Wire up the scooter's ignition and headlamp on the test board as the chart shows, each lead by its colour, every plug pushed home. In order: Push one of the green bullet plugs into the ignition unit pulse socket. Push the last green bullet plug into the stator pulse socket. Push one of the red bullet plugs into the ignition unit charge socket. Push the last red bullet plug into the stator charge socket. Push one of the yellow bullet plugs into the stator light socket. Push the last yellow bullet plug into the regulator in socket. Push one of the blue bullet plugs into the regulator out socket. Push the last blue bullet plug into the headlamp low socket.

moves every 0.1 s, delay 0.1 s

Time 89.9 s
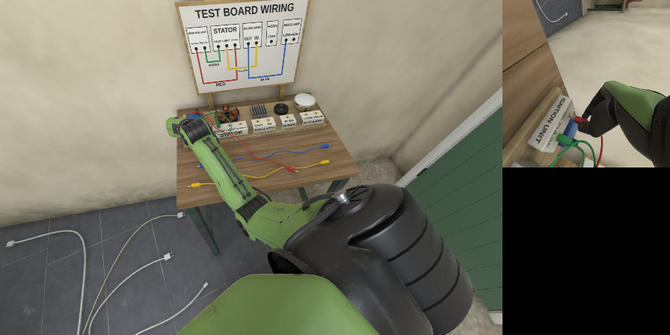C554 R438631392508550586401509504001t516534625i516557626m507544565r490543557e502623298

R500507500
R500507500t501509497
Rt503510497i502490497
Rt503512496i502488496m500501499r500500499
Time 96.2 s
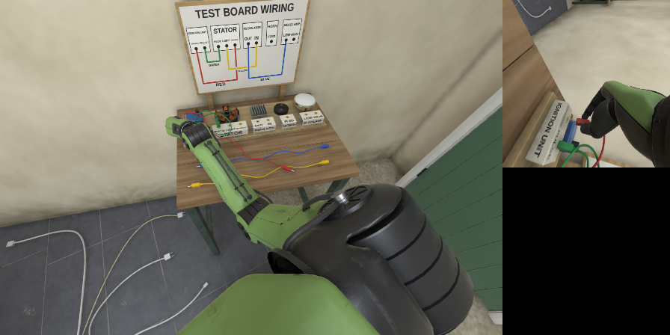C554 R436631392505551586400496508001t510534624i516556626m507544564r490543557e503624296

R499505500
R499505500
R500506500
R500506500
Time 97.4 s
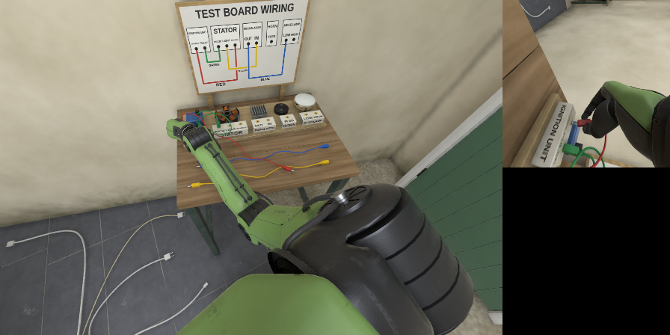C554 R436634392505551586400495508000t505536623i517554625m507545563r489543556e503625296

Rt508507499i502492497
Rt509506499i501495498m499500500
R499499500m500499501r501500501
R499495500t507507499m500499502
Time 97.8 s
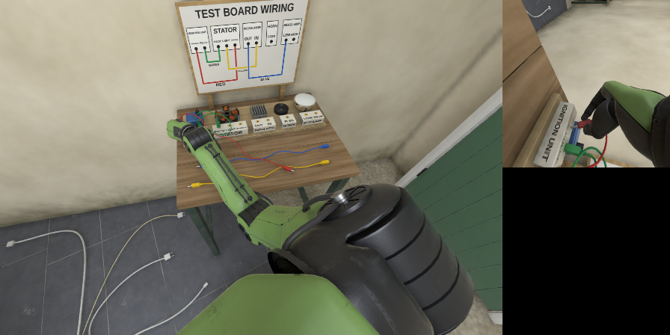C554 R436634392505551586400495508000t505534623i517553625m506545563r489543556e503625296

R499493500
R499493500
R500496500
hold
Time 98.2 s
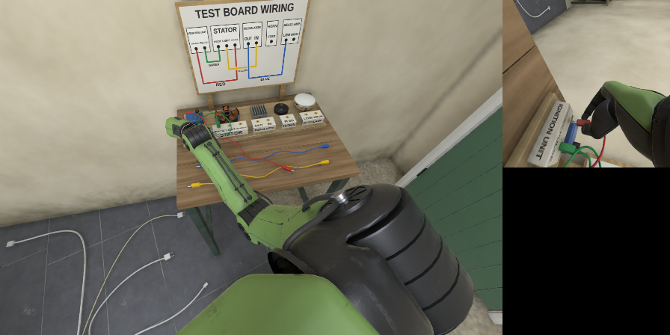C554 R436631392505551586400495508001t508533624i517554625m507544565r490543557e503625296

hold
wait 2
R499503501500500502500
R498504501501501504500
R498505500
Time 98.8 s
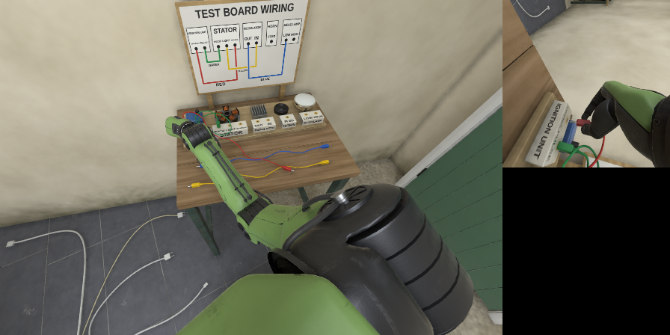C554 R436631392504551586401493509001t508533624i517554625m507544565r490543557e503625296

R499505500500500501500
R499506500
R499506500
R500506500
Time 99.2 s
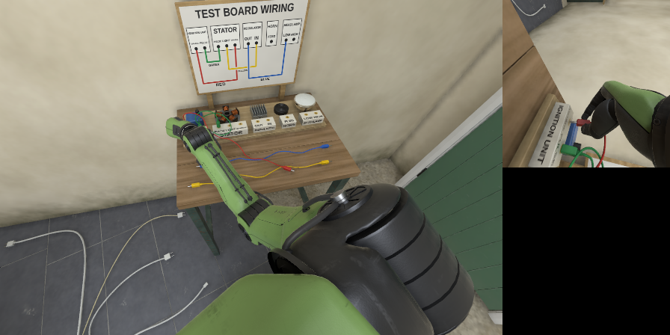C554 R436633393504551586401492509001t508533624i517554625m507544565r490543557e503625296

R500507499
R500507500t504509498i501492497
Rt504510498i502490497
Rt503511497i502489496m500501499r500500499
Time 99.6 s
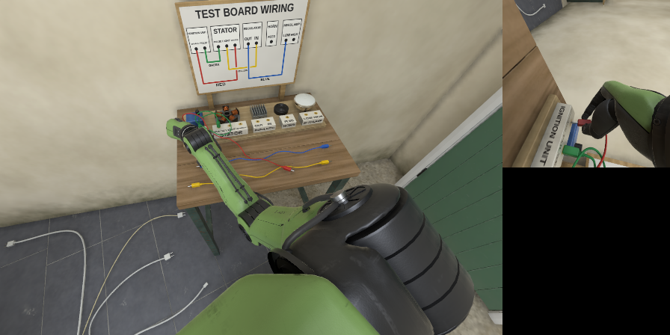C554 R436634393503551586401491509000t508535624i516555625m507544565r490543557e504625296

Rt503512497i502487495
Rt503513496i502485494m500501498
Rt504511497i502487495
Rt506507499i501492498
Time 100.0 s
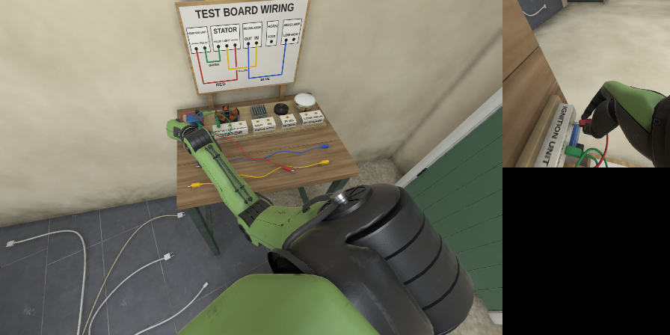C554 R436634392504551586401492509000t506535623i517554625m507545563r490543556e504625295

Rt507506499i500494498m500499501
Rr500500501
R499497500m500499502
R499494500
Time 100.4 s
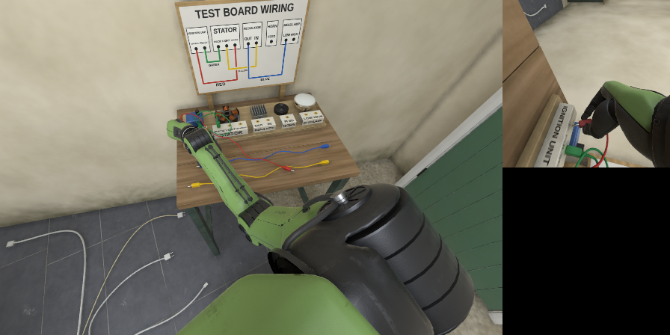C554 R436634392504551586401492509000t506534624i517554625m507544564r490543557e504625296

R499493500
R500494500
hold
hold
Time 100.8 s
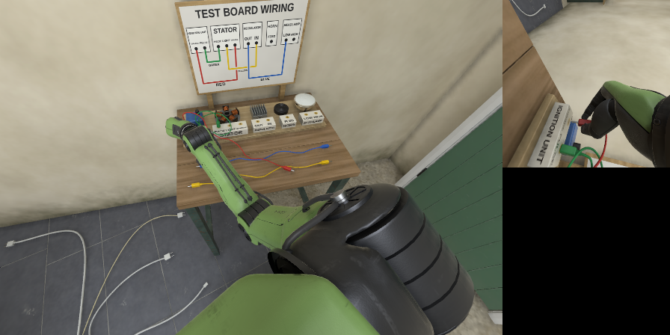C554 R436631392504551586401492509001t509533624i516555626m507544565r490543557e503625296

hold
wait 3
Rt503507499i501494498m500500501r500499501
Rt504507499r500499502
Rm500500502
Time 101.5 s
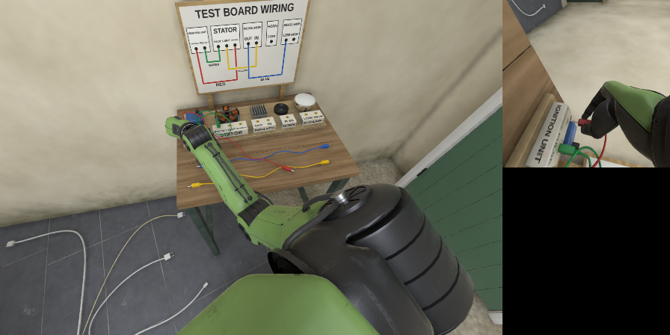C554 R436631392504551586401492509001t509533624i516555626m507544565r490542558e503625296

hold
Rt503507498i501495498
Rm500500501r500500501
hold
